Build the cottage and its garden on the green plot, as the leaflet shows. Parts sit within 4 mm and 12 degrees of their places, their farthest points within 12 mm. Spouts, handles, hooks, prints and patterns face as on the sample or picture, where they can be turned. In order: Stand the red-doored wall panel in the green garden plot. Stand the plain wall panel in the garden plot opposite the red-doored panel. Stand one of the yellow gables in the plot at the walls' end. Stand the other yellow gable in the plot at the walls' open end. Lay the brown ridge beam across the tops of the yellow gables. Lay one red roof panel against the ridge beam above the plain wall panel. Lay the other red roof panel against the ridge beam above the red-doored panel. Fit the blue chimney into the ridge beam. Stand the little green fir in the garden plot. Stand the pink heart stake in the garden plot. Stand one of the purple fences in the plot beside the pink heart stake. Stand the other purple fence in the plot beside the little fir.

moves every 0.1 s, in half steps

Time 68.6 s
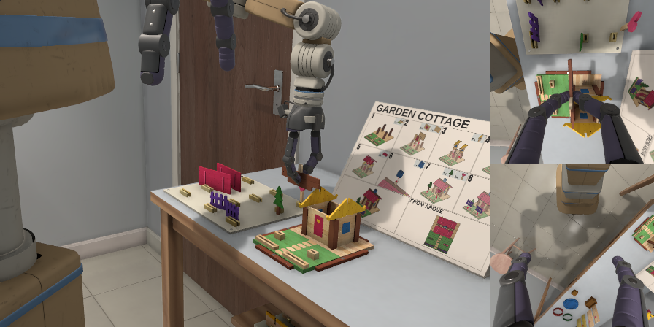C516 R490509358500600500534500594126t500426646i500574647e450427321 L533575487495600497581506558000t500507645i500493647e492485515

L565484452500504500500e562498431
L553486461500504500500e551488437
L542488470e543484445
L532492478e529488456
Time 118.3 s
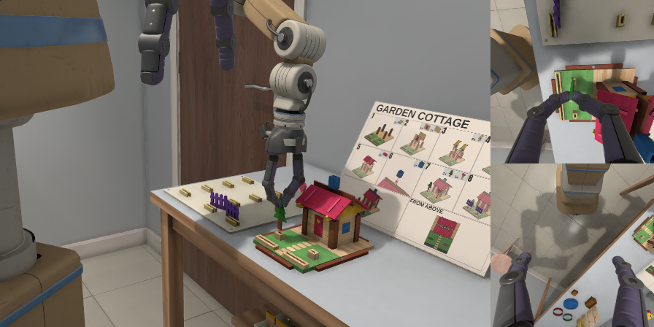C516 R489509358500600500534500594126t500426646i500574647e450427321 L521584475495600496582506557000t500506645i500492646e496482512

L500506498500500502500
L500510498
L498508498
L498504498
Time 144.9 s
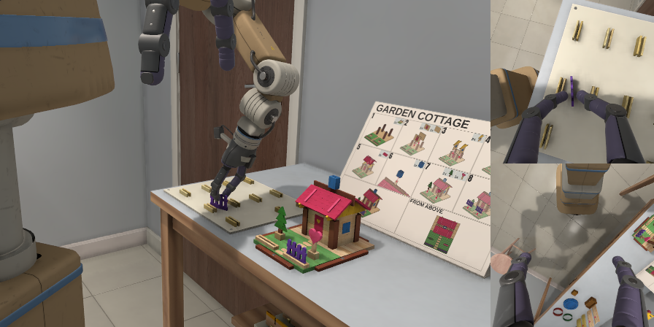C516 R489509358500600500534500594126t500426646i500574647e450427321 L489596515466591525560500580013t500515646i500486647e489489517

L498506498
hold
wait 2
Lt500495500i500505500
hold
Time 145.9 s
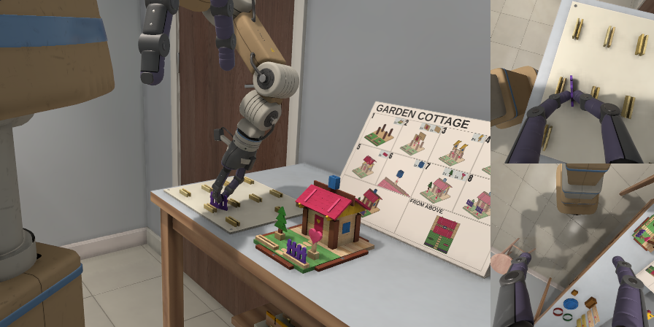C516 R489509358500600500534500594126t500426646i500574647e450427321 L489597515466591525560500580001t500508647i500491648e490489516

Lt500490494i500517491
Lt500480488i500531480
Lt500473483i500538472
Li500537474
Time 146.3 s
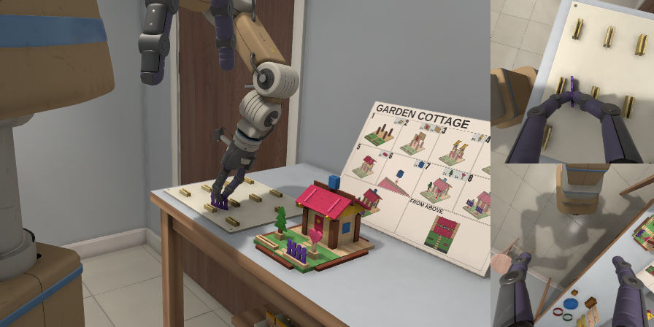C516 R489509358500600500534500594126t500426646i500574647e450427321 L489597515466591525560500580000t500507645i500493646e490489516

hold
Lt500475485
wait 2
L502486491
L508476480
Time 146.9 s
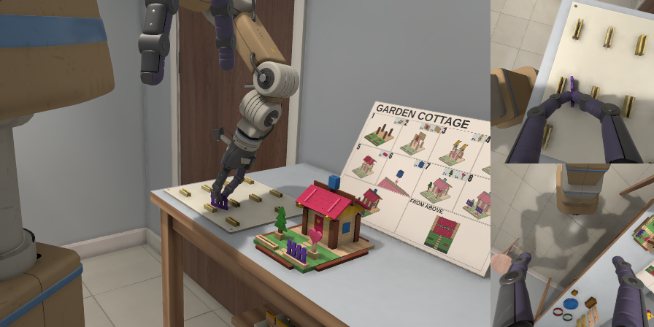C516 R489509358500600500534500594126t500426646i500574647e450427321 L490596514466591525560500580000t500506645i500493646e490489516

L519472459500504500500
L529472438500510502500
L536474424498514502500
L540476415497516503500e553496437
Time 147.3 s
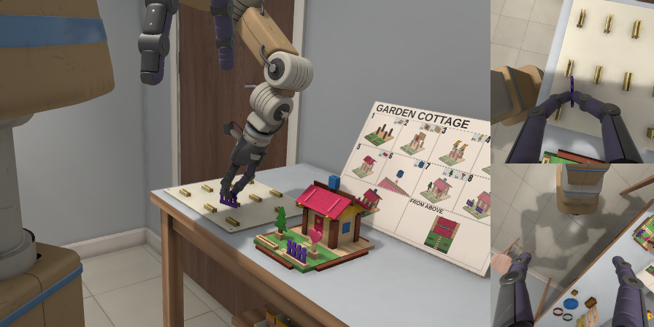C516 R489509358500600500534500594126t500426646i500574647e450427321 L496591503467591527565501576000t500506645i500493646e495489511

L542478413498516502500e562484420
L542480415498516502500e557484415
L540482415498516502500e548486413
L541484417498516502500e541490411
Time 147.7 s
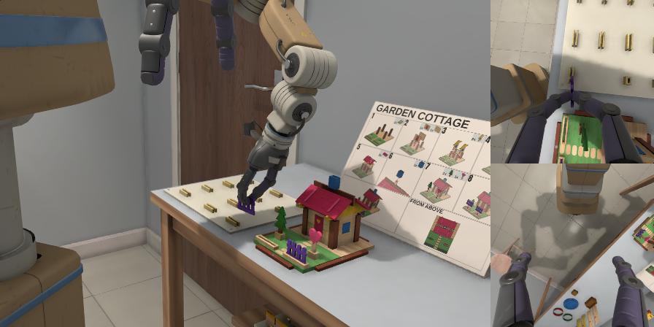C516 R490509358500600500534500594126t500426646i500574647e450427321 L506587484469590529574503567000t500506645i500493646e507486493

L536490424498516502500
L530500436498516502500
L523512450498510500500
L516520462
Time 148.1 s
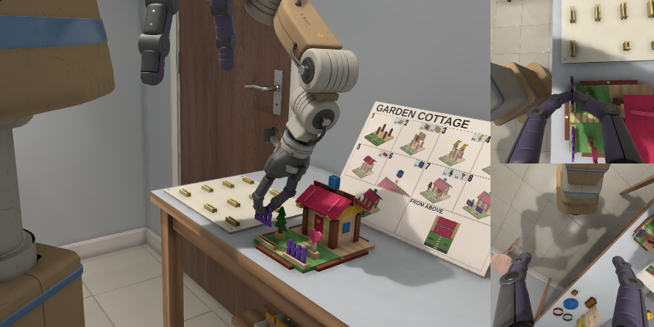C516 R489509358500600500534500594126t500426646i500574647e450427321 L514588470471590532580505559000t500506645i500493646e512487478

L509526477
L502524489
L499514496
hold
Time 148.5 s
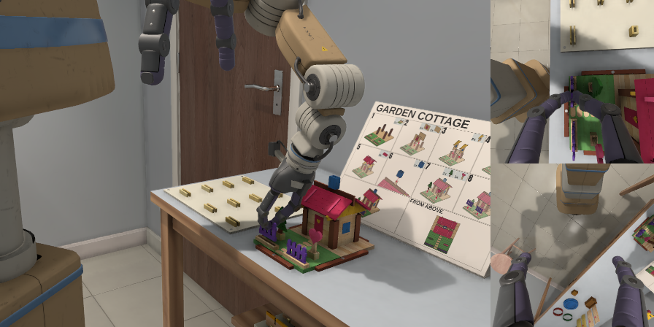C516 R489509358500600500534500594126t500426646i500574647e450427321 L515593466471590531581506559000t500506645i500493646e512491472

hold
hold
hold
L498502498500498500500
L496506499
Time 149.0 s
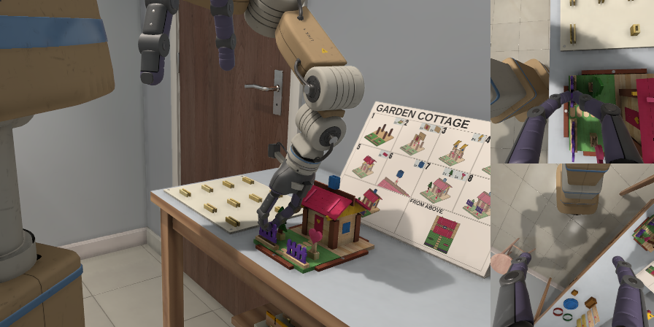C516 R489509358500600500534500594126t500426646i500574647e450427321 L515594466471590531580506560000t500506645i500493646e512491472

L496508501500498500500
L496508501
L496504499
hold
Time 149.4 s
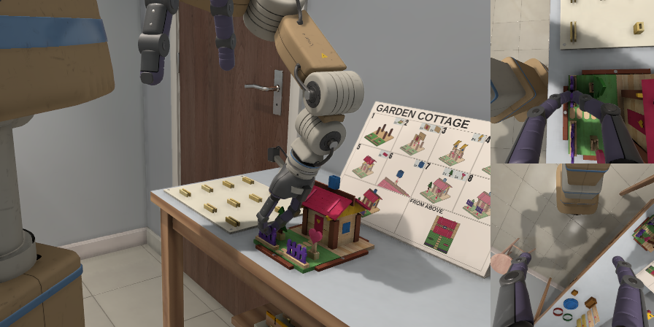C516 R489509358500600500534500594126t500426646i500574647e450427321 L515596467470590531580506560000t500506645i500493646e511493471

hold
L498502498
L498504498
hold
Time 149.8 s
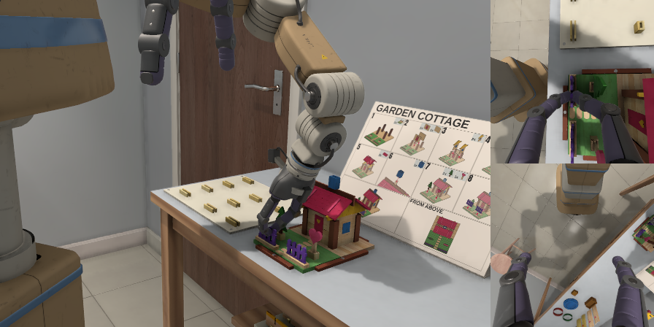C516 R489509358500600500534500594126t500426646i500574647e450427321 L515596466470590531580506560000t500506645i500493646e511493471

hold
hold
L496504501
L496508499
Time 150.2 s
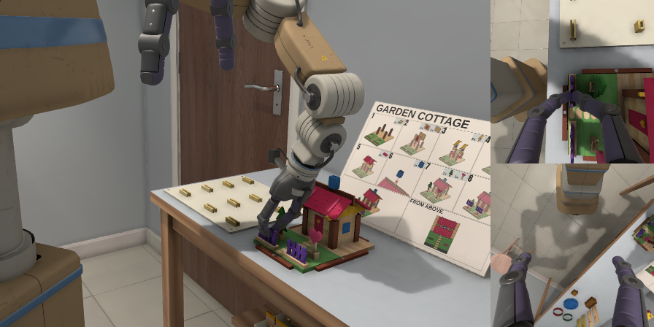C516 R489509358500600500534500594126t500426646i500574647e450427321 L516597466470590531580506560000t500506645i500493646e511493471

L494510499
L496512499
hold
hold
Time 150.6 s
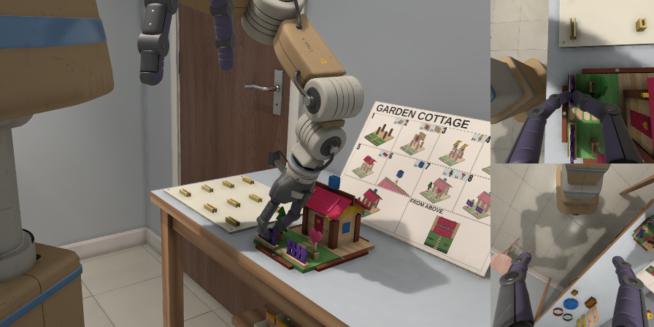C516 R489509358500600500534500594126t500426646i500574647e450427321 L515598466470590531580506560000t500506645i500493646e511494470

hold
L496502499t500487493i500521489
L496498499t500499500i500501500
Lt500502500i500498500
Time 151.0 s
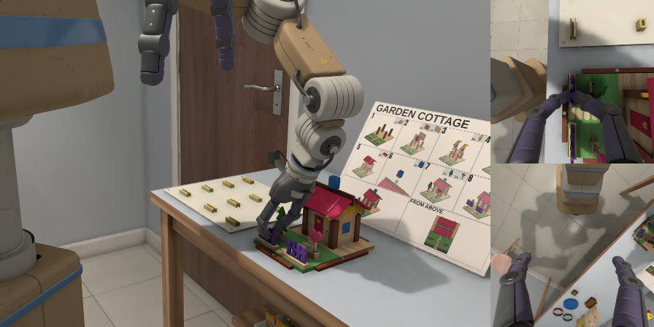C516 R489509358500600500534500594126t500426646i500574647e450427321 L515597466470590531580506560000t500508645i500492646e511494470

Lt500504500i500496500
hold
hold
Lt500502500i500498500
Lt500502500i500498500
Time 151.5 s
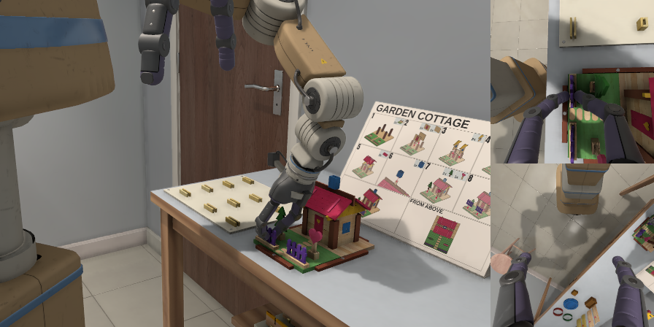C516 R489509358500600500534500594126t500426646i500574647e450427321 L515598466470590531580506560007t500512645i500488646e511494470

L496496501t500503501
hold
L496496499
Li500499500
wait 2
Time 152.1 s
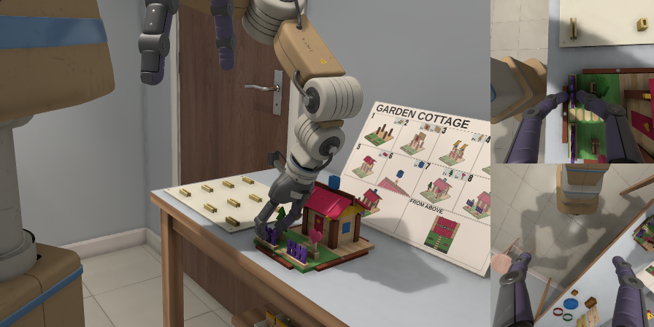C516 R489509358500600500534500594126t500426646i500574647e450427321 L515598466470590531580506560011t500514646i500486646e511494471

L496480499
L496460499
L490440494
L481428490500500500500e508442519
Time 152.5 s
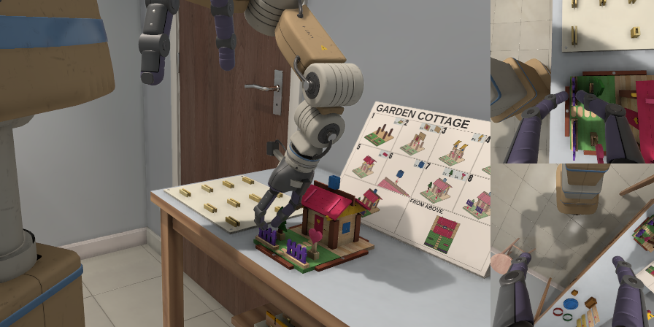C516 R490509358500600500534500594126t500426646i500574647e450427321 L515591466471591531580505560011t500514646i500486646e512489474

L477432489495500495500e505440532
L475444489487500489500
L473452488482502484500
L472456486477502479500
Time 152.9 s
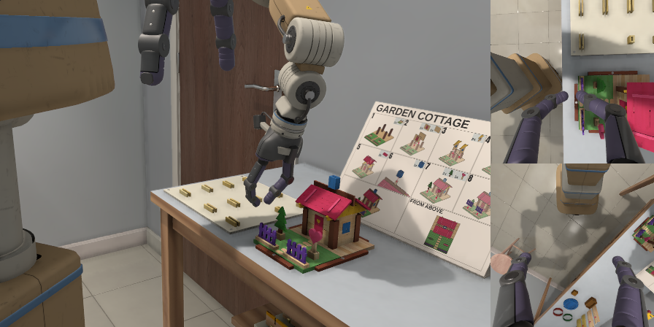C516 R489509358500600500534500594126t500426646i500574647e450427321 L510578463479595523581504559011t500514646i500486646e511478486

L467458483474502477500
L465460481474502477500
L467464481477500481500
L474472483482500486500
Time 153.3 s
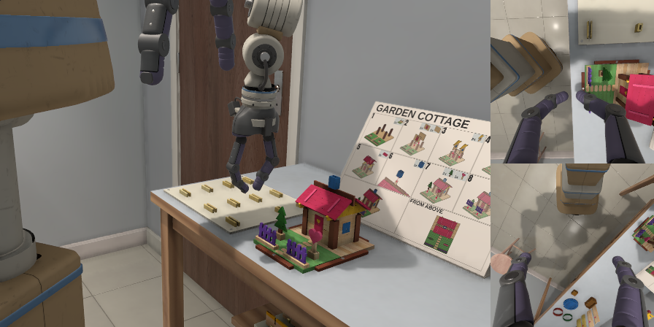C516 R489509358500600500534500594126t500426646i500574647e450427321 L505571460495600507582500558011t500514646i500486646e505474501

L483484489490502492500
hold
hold
hold
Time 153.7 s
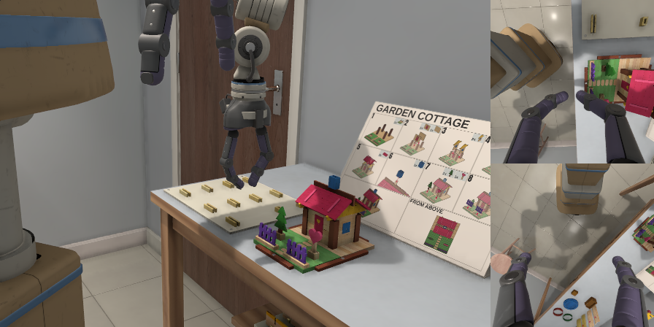C516 R490509358500600500534500594126t500426646i500574647e450427321 L503569458500600500582500557011t500514646i500486646e503474504

hold
hold
L496498501
L498500500
hold
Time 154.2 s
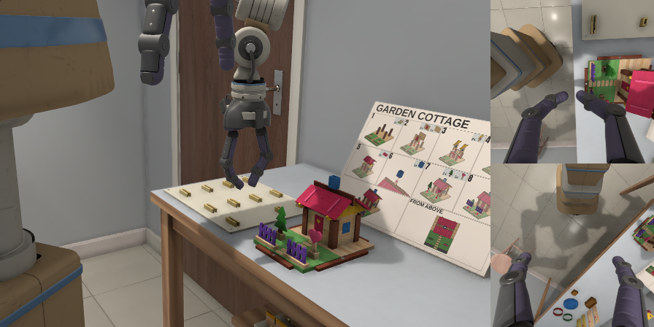C516 R489509358500600500534500594126t500426646i500574647e450427321 L502569458500600500582500557011t500514646i500486646e503474504

hold
hold
hold
hold
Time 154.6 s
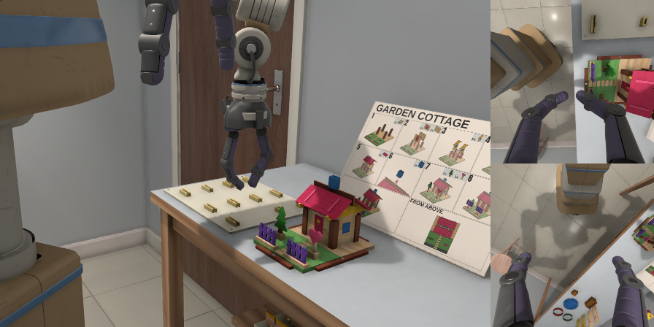C516 R489509358500600500534500594126t500426646i500574647e450427321 L503569458500600500582500557011t500514646i500486646e503474504

hold
hold
hold
hold
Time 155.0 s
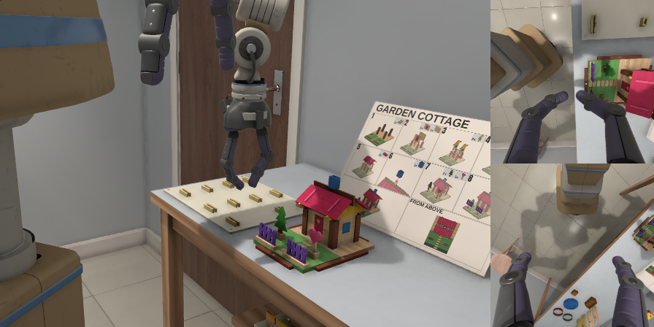C516 R489509358500600500534500594126t500426646i500574647e450427321 L503569458500600500582500557011t500514646i500486646e503474504

done
